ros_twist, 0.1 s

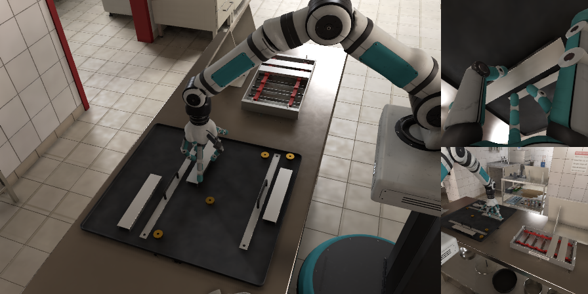R 675 94 39, 0 0 -100, 100 -1 0, 50, tips 0 -33 147, 113 -37 129, 19 26 146, -19 27 147, -113 -37 129. Base. Camera 278 907 933, 27 -67 -69, -94 -34 -4

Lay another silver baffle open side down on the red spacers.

twist: {linear: {x: -0.001, y: -0.003, z: -0.044}, angular: {x: 0.00, y: 0.00, z: 0.00}}
gripper: {position: 0.050}
thumb: {thumb_x: 0.000, thumb_y: 0.000, thumb_z: 0.000}
index: {index_x: 0.000, index_y: 0.000, index_z: 0.000}
middle: {middle_x: 0.000, middle_y: 0.000, middle_z: 0.000}
ring: {ring_x: 0.000, ring_y: 0.000, ring_z: 0.000}
little: {little_x: 0.000, little_y: 0.000, little_z: 0.000}
cmd_vel: {linear: {x: 0.000, y: 0.000}, angular: {z: 0.00}}
